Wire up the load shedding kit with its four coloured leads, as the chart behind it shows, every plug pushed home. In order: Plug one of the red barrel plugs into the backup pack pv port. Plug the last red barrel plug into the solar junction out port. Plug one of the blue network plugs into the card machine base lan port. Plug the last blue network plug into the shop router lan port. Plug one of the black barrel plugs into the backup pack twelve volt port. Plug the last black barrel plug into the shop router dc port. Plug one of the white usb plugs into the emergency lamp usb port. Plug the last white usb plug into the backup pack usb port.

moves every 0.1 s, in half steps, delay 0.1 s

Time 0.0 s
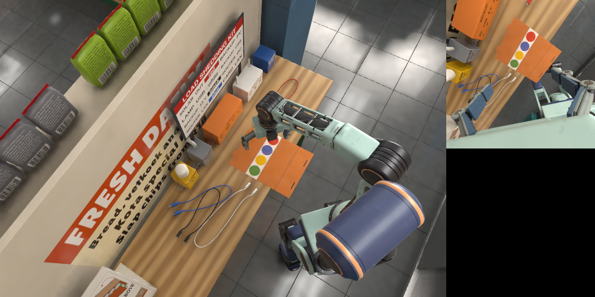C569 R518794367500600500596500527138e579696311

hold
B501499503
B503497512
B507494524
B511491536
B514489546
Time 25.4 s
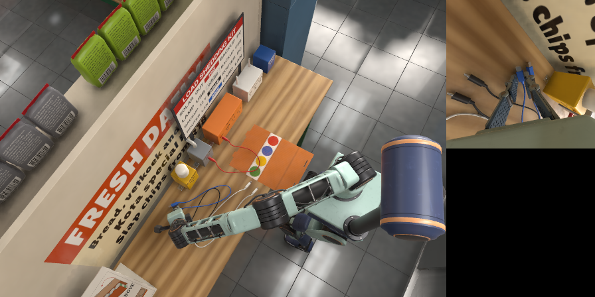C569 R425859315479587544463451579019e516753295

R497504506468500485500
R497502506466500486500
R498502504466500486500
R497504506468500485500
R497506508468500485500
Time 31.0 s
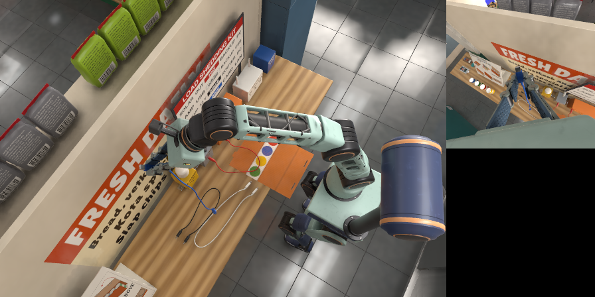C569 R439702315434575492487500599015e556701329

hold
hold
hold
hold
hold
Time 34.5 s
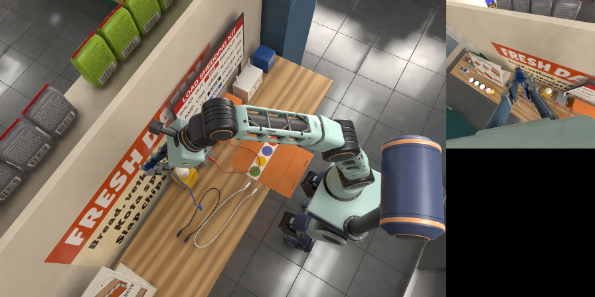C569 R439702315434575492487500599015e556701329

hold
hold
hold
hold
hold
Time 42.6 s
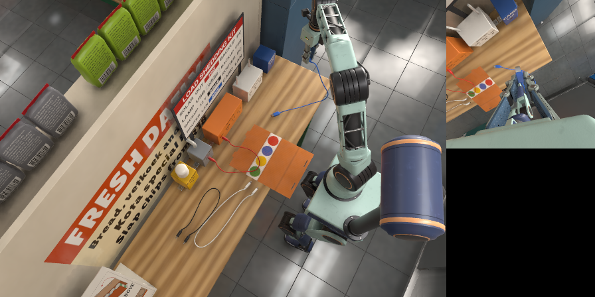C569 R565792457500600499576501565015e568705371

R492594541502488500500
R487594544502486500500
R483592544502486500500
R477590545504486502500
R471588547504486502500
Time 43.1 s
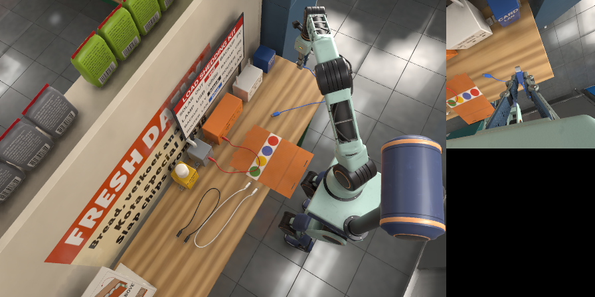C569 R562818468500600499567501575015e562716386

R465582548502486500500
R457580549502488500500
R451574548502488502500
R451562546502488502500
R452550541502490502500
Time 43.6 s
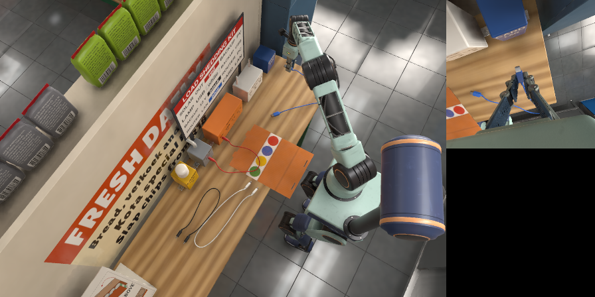C569 R552841481500600499557501582015e557733401

R455540533502494500500
R464526524502496500500
R477514514
R489506507
R494502503
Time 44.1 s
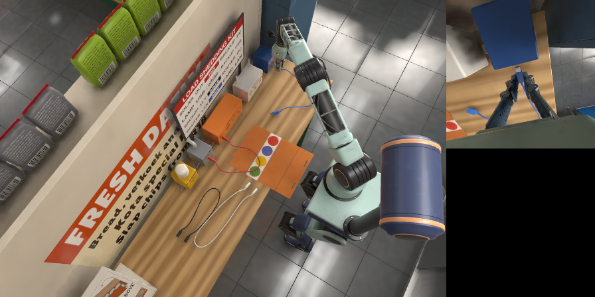C569 R542851489500600500552500585015e554747408

hold
hold
R500500500
R498500504500500502500
R497500510502502502500
R495500513502502502500
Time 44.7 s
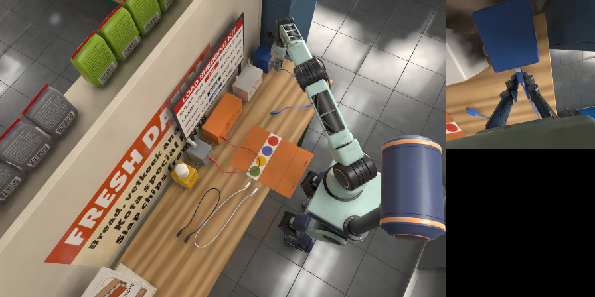C569 R542851489499600500552500585015e554748408

R495500509
R494500505
R494500503
R492500505
R489500507
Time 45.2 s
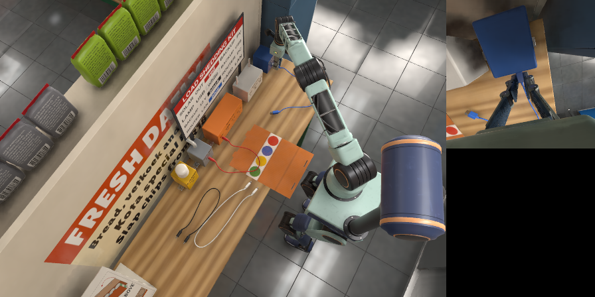C569 R540851491499600501553500585015e554750409

R485500510
R483500510
R481500510
R479500512
R477500514502500504500
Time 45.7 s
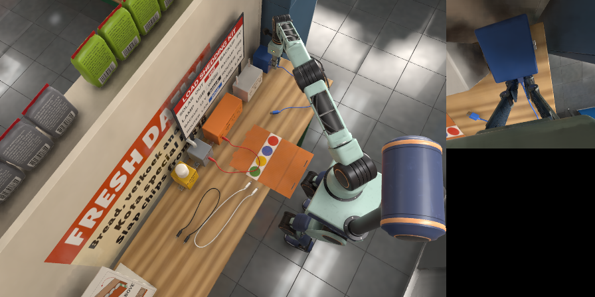C569 R538851492500600500553500585015e554753410

R477500512
R487500507
R492500505
R496500500
R500500500
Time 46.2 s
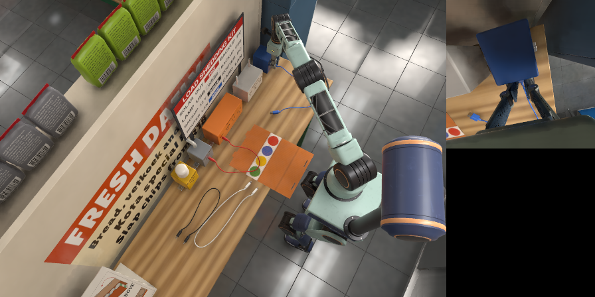C569 R537851493499600500553500585015e554753410

R500500498
hold
hold
R500500500500500500510
R500500500500500500508
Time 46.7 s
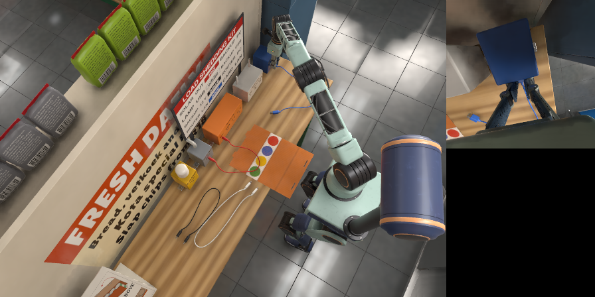C569 R538851493498600501553500585015e554752410

hold
hold
R502498500
R504492498
R505484493e493488493
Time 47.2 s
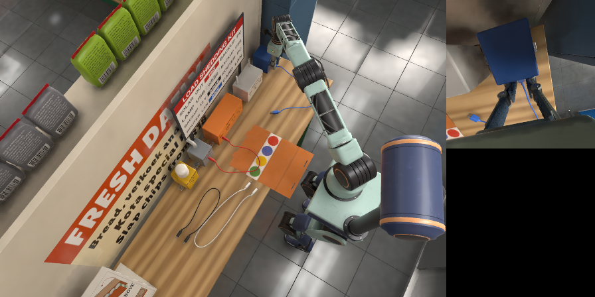C569 R538851493498600501553500585023e554752410

R508472479500496500500
R510462463500490500500
R508462441500482500500
R504470423498474498500
R498478410498470498500
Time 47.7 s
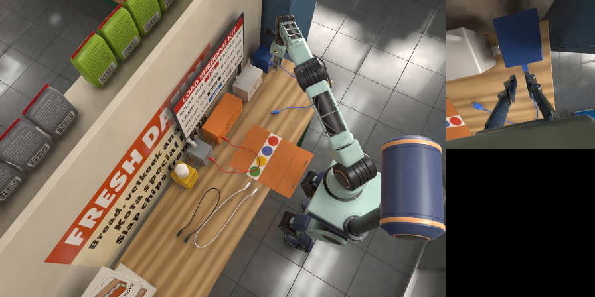C569 R540843483498600501544500590023e553735400

R496484406498470498500
R494488406500470498500
R490492409498470498500
R491494414498474498500
R494498424498478498500
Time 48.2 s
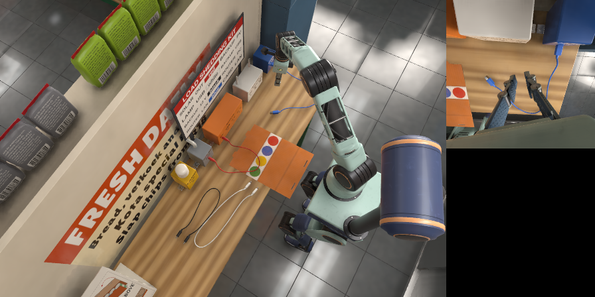C569 R538839458499600501517499598023e555718384

R494500442498484498500
R496500464498492498500
R498500484
hold
hold
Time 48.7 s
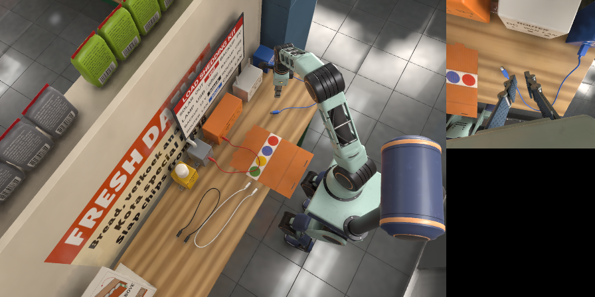C569 R537839447499600500508500600023e556714379

R500500500500500500500
hold
R500500500498498500495
R500506496494496501500
R497514490486494501500
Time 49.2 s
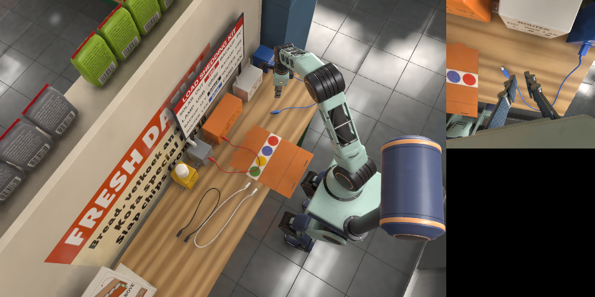C569 R537839446499600500507500600023e556714379

R496528480474490501500
R495540474462484500500
R497548472456482499500
R497546472456482499500
R499536476466486500500
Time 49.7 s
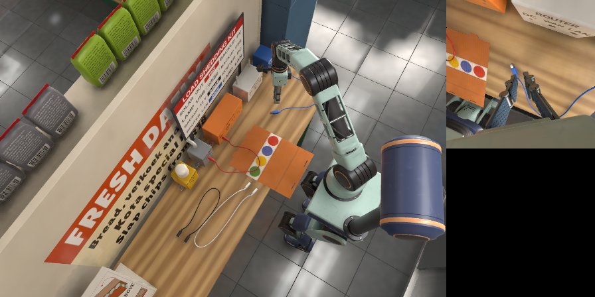C569 R536847441501596473496527596018e554725392

R501524486480492500500
R501512492490496499500
hold
hold
hold
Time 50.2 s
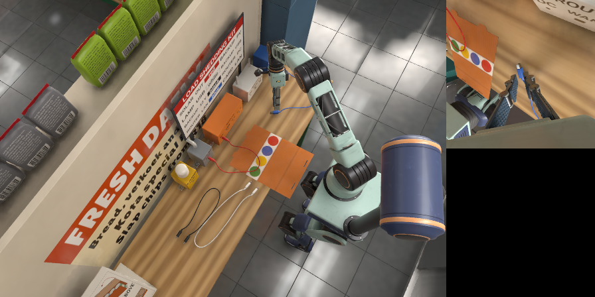C569 R536852437505590456489544589018e553736400

R500510500498500500500e492512505
R500518500494500499500
R498524500492502499500
R500522498492502499500
R500518498
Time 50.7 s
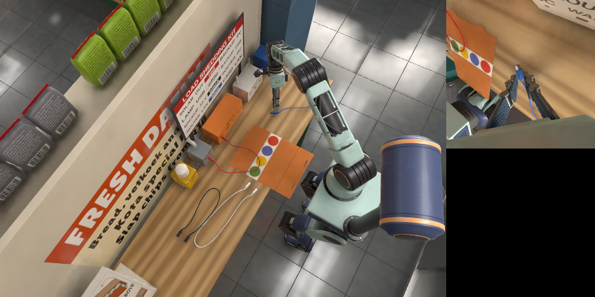C569 R536856437505587452491548587018e551742404

R500514500
R502508496
R503504490
R502506486
R502506486
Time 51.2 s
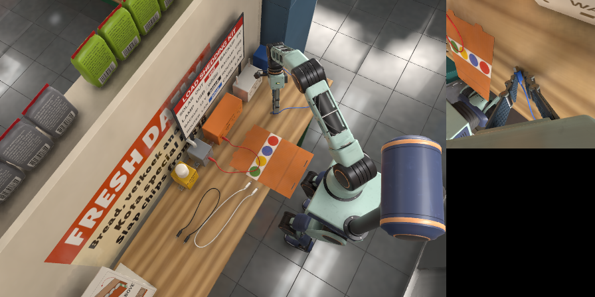C569 R536858436505587451491550586019e551742404

R503508488
R501510490502500500500
R501508492514500502500
R501506494528500503496
R501504492534500502500
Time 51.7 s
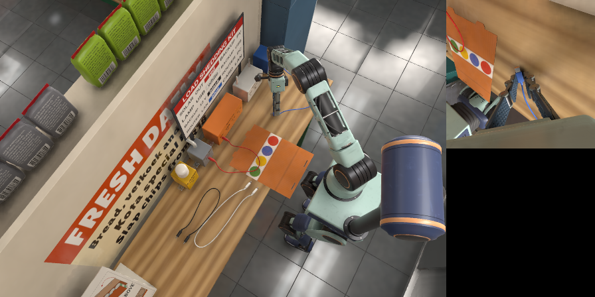C569 R536859433504590457490543590018e551734398

R501504492534500502496
R501504494535500504500
R499506494535500504500
R499508494533500505500
R499508494530500503492
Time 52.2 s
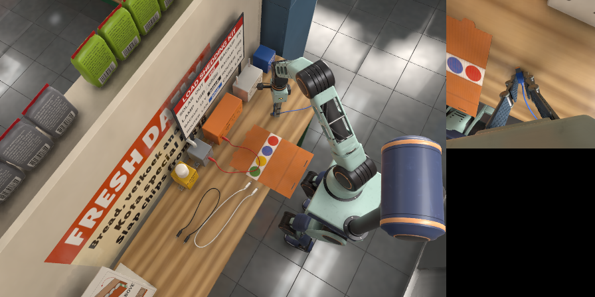C569 R537859431500599489489511599016e552720384

R500506496518500500492
R500506500504500500492
hold
R500504500
R500494502
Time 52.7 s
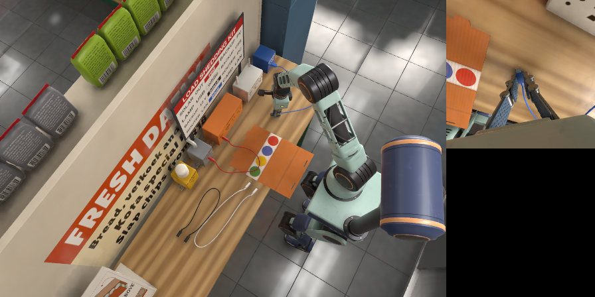C569 R537860431499600500489500599015e552717381

R499482506500504500500
R496460521500514500500
R494448539500526500500
R491450563498538500500
R485466582498546500500e474526519
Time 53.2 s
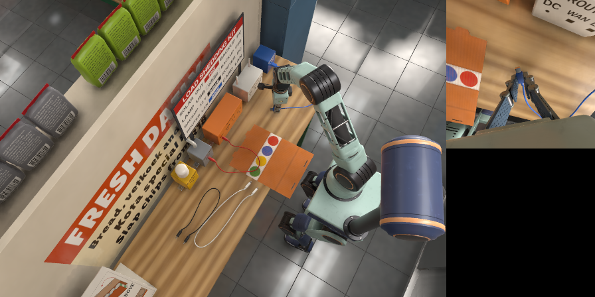C569 R536852435499600501500499600015e553715378

R478484597500552500500
R472500598500550500500
R473512585500544500500
R471516569502536502500
R477514545502522502500
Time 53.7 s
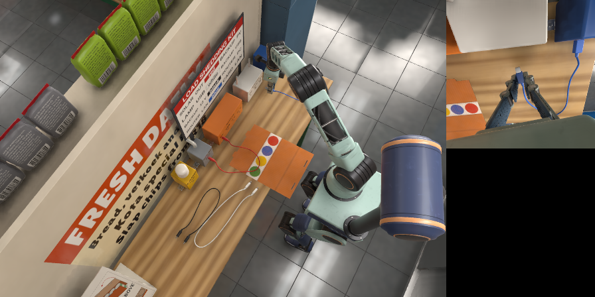C569 R530849459500600499543501590015e545728388

R482510524502510502500
hold
R498502502
R500500500
hold
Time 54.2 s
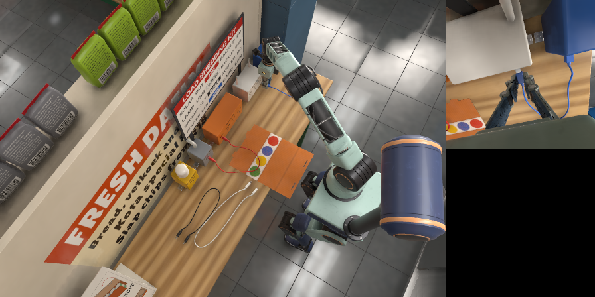C569 R527851465499600501552500585015e543734392

hold
R499500506500502500500
R497500512
R495500513500502502500
R495500507
R494500503
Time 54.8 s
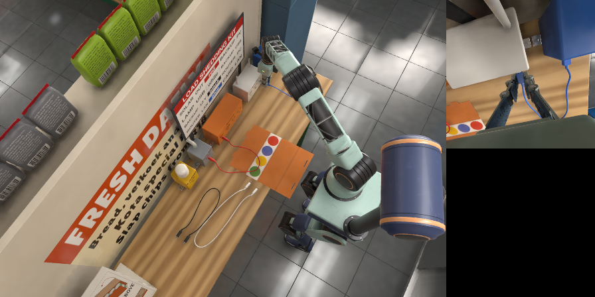C569 R526851468499600501553500585015e543735393

R492500503
R488500505
R487498507
R485498510
R481500512
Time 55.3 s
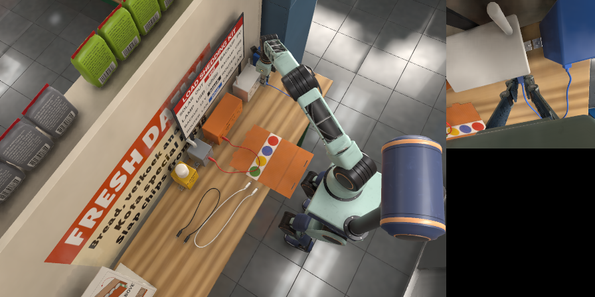C569 R524851469499600500553500585015e542737394

R481500512
R477500514
R477500514
hold
R490500505
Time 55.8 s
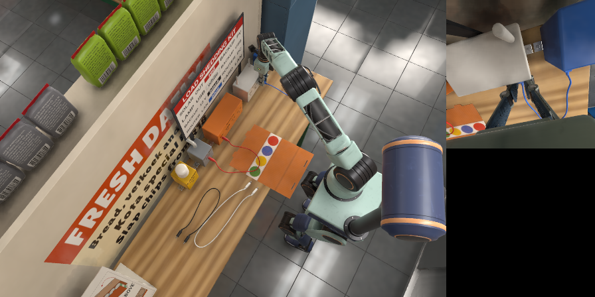C569 R522851470500600499553501585015e541739395

R496500502
R498500500
R500500500
R502500500
hold
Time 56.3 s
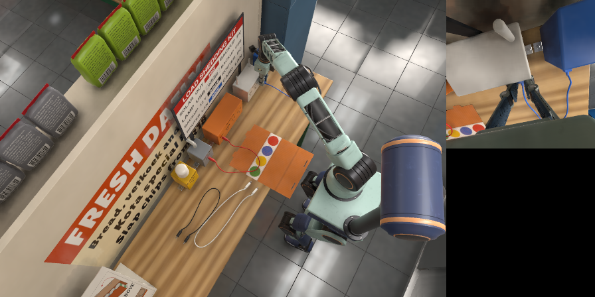C569 R522851470499600501553500585015e542738394

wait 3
R504498498
hold
hold
R504498498498500500510
R504498498498500500508
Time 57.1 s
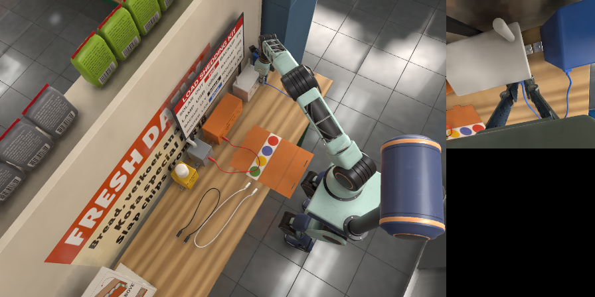C569 R522851470498600501553500585015e542737394

R500500500500500500500
hold
R502496498
R506486495
R504478481500498500500
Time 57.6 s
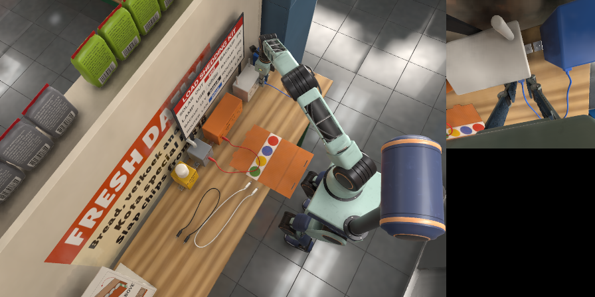C569 R523851469498600500553501585023e542737394

R502474460500496500500
R495474436500492500500
R485478415500486498500e496450440
R475486402500480498500e493452434
R469490399500476498500e497456436
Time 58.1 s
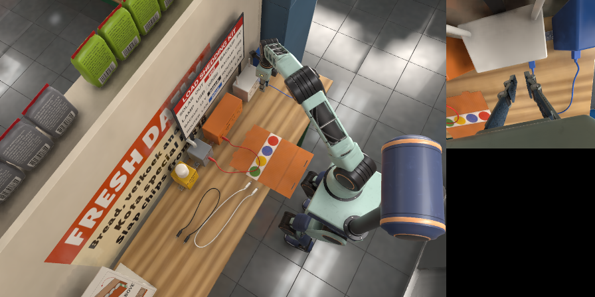C569 R521844453498600501546500589023e543723380

R465492399498474500500e500460442
R461494400498474500500
R459496400498474498500
R457496402498476498500
R456496404498476500500
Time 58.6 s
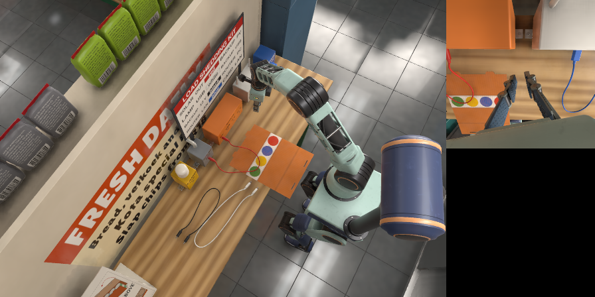C569 R511842426499600501524500597023e543714365

R456496404500474500500
R455498402500474498500
R451498403500474498500
R452498405498474500500
R454500406498476500500
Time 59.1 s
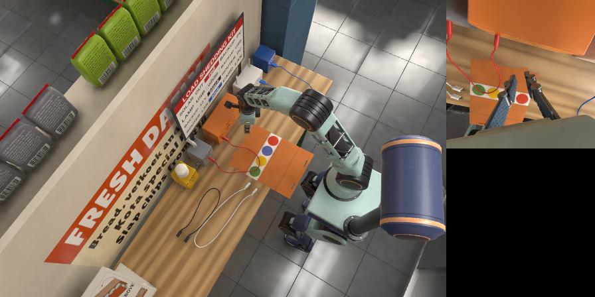C569 R499841400499600501499499600023e543709352

R452500407500476500500e489498457
R450500405500474500500e487500457
R450500407498474500500e488502463
R450502405498474500500e486506465
R450502407500476500500
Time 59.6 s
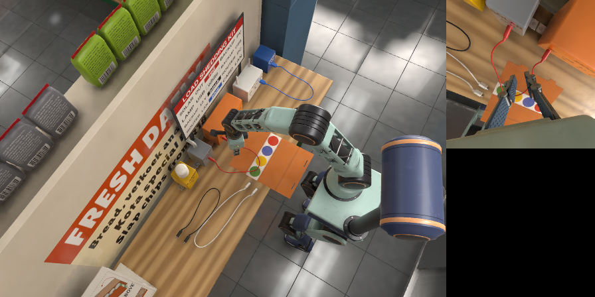C569 R485841374499600500476500597023e540710341

R450504405500476500500
R448504407500474500500
R448504407498474500500
R448504405498474500500
R448504409500474500500
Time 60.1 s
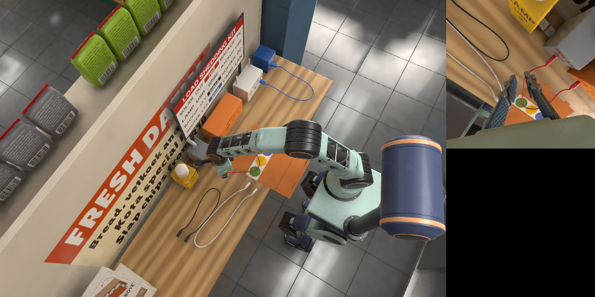C569 R473842351500600500455500589023e536712334

R448506405500474502500
R448506409500476502500
R448508407500474500500
R446508407498474500500e469536459
R446510407498474502500e469540459
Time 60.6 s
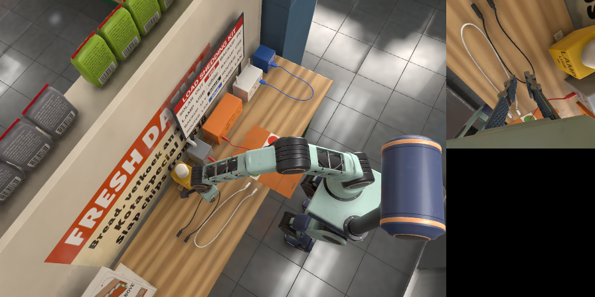C569 R457844323500600500433500574023e527722322

R448512407500476502500
R450516411500476500500
R448518413500478502500
R451520417498482502500
R460520428498488502500
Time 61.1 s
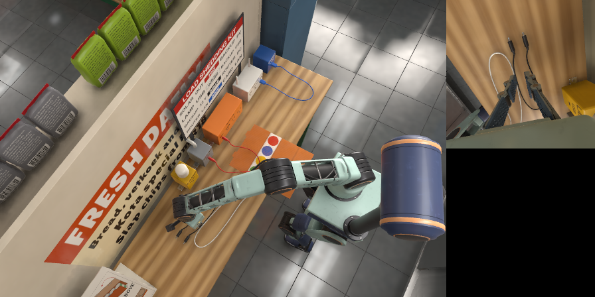C569 R443848299500600501419500558023e518736312

R470520443
R480516460500498502500
R488508479
hold
hold
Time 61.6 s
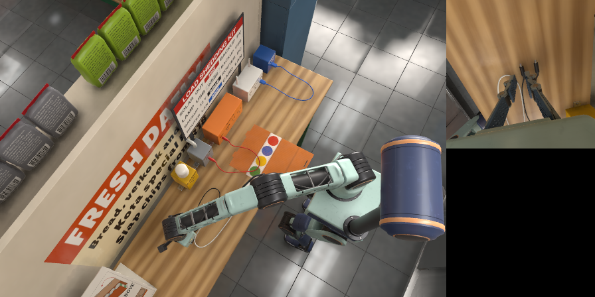C569 R437852287500600501416499554023e514744308

hold
hold
hold
hold
R496500500
hold
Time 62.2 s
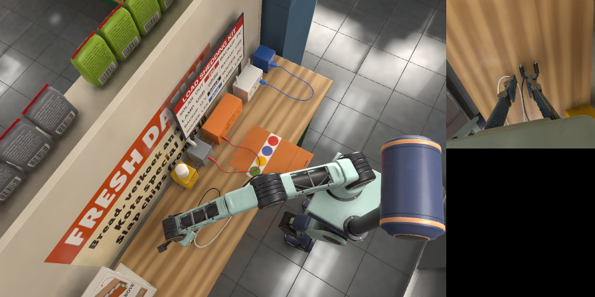C569 R436852287499600500416499554023e514744308

R498502502
hold
hold
R498510500
R496520500500502498500
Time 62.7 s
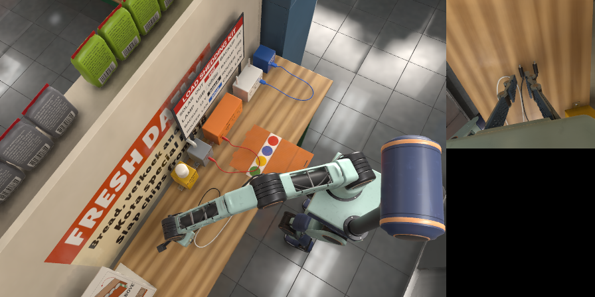C569 R436853288499600500416499554023e514745308

R494530503
R494532501
R498528500
R498518500
R500508500
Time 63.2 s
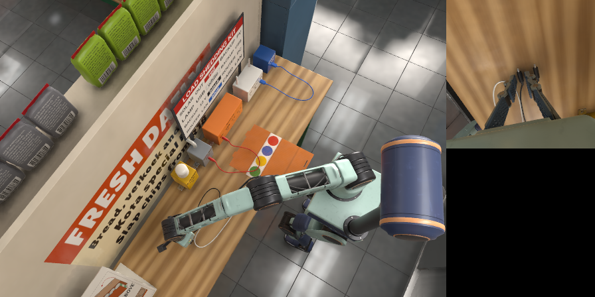C569 R435860288500600500417500555023e511751308

R500502500
R500502500500500500497
R500502500500500500477
hold
hold
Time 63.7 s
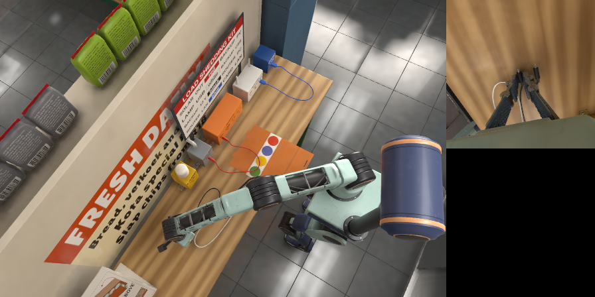C569 R435860288500600500417500555012e511751308

hold
R500498500
R500488502
R502474504500502500500
R507450511500506500500
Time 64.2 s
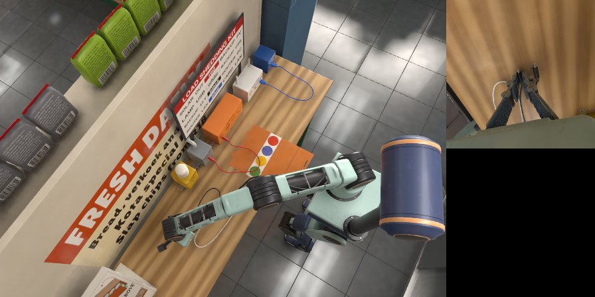C569 R435859288500600500417500555011e512750308

R514430523502510500500
R522414536500518500500
R529414547500524498500
R536422558500526498500e542430520
R541432566500528498500
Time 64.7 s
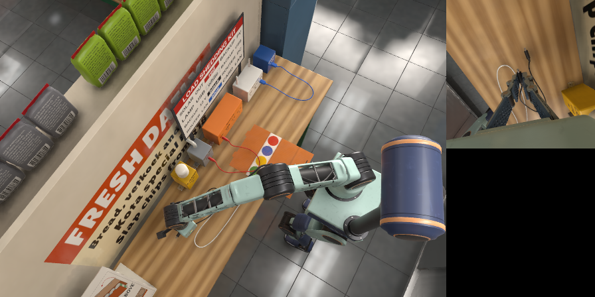C569 R440839297499600500426499567011e519735312

R546440572500528498500
R548450577500528498500
R551458581500528498500
R553464585502528498500
R553472585502528498500
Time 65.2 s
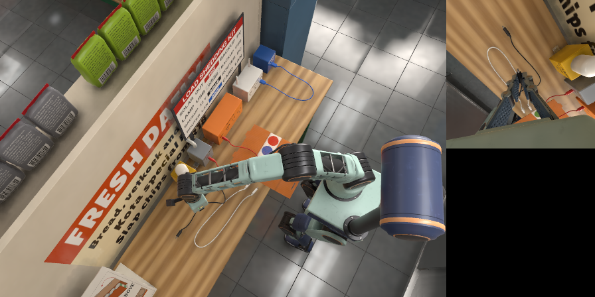C569 R454824317499600500446500584011e532717320

R554478587500528498500
R554484589500528498500
R554488591500528498500
R552494589500528500500
R552498591502528500500e530482519
